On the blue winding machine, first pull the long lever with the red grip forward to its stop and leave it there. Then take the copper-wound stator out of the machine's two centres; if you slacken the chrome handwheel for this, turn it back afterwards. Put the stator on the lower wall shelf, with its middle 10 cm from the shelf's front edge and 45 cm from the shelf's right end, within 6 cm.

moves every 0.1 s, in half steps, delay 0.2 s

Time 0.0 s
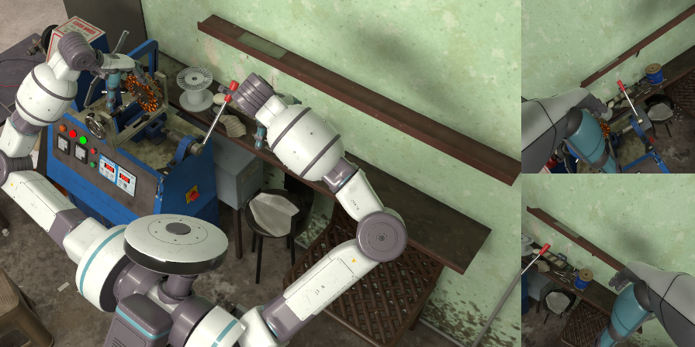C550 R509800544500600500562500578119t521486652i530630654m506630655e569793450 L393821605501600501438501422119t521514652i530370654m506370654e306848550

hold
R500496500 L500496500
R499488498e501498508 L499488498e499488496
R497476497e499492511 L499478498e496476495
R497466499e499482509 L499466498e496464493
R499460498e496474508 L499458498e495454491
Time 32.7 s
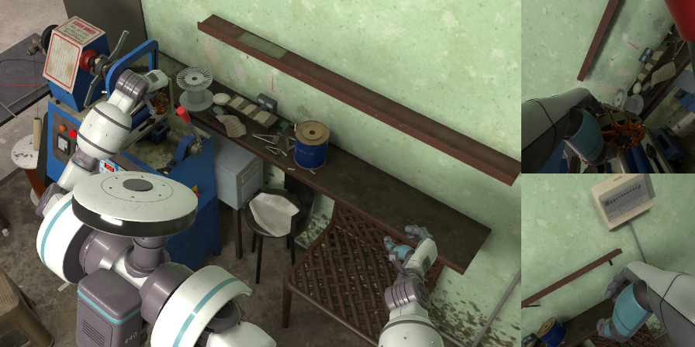C550 R594843481470551581593495537045t522525653i530591655m506591654e561800317 L400868655468586541439514422026t522466652i530418654m506421654e339883539

Lm501509497
hold
hold
L501496496501502497500
L499496492503502497500
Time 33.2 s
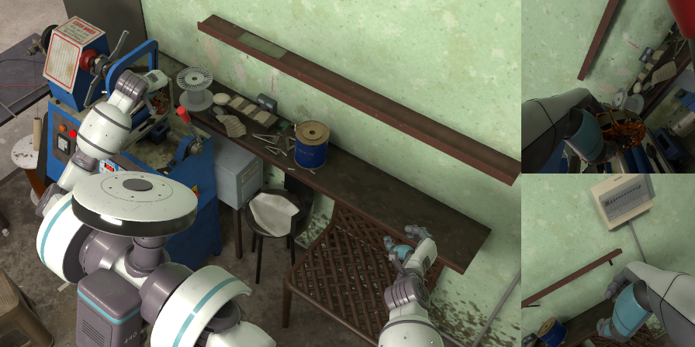C550 R594843481470551581593495537045t522525653i530591655m506591654e561800317 L400869655468586541439514422024t522465652i530420654m506422654e339883539

L495496487505500496500
L491496480505500496500
L491492474505502496500
L494488470
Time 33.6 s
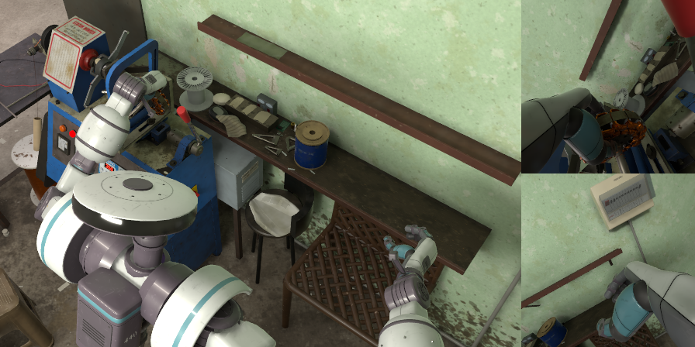C550 R594843481470551581593495537045t522525653i530591655m506591654e561800317 L399869654471585543440519423024t522465652i530420654m506422654e337885535

L507478466504500499500
L522474459i499510497m499509496
L533462459
L537444466
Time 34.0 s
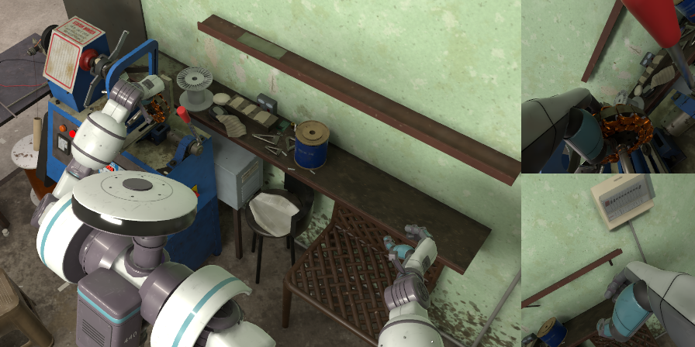C550 R594843481470551581593495537045t522525653i530591655m506591654e561800317 L400868647472585545439521423016t523461651i530424653m507423654e336887532

L540416476e528478545
L543402483499500498500
L551394493501500496500
L562398502499502492500t500481495
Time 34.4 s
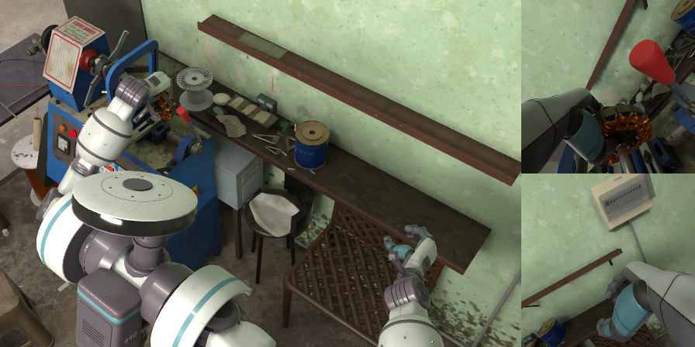C550 R594843481470551581593495537045t522525653i530591655m506591654e561800317 L408853642473585545439522423016t523461651i529424653m506423654e341883540

L576396512500504487500
L589398518501504485500
L596406514501504485500
L598414502501504485500
